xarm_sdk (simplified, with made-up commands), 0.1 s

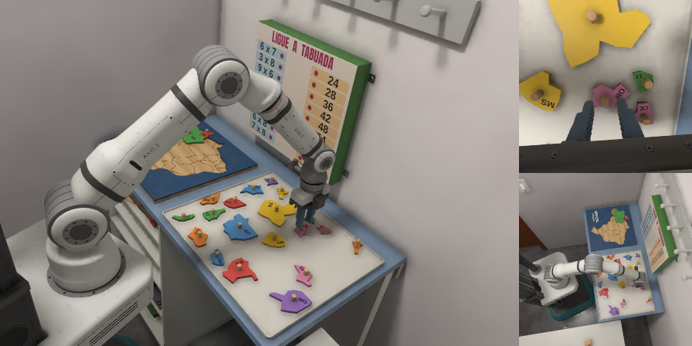R 564 -291 808, 0 0 -100, 96 -27 0, 30. Camera -298 -617 1580, 71 41 -57, 56 -82 10
arm.set_servo_cartesian([564.2, -290.9, 808.3, 179.8, 0.2, 74.4])
arm.set_gripper_position(234)

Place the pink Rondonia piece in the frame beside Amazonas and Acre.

arm.set_servo_cartesian([564.4, -290.9, 791.1, 179.8, 0.2, 74.4])
arm.set_gripper_position(2)
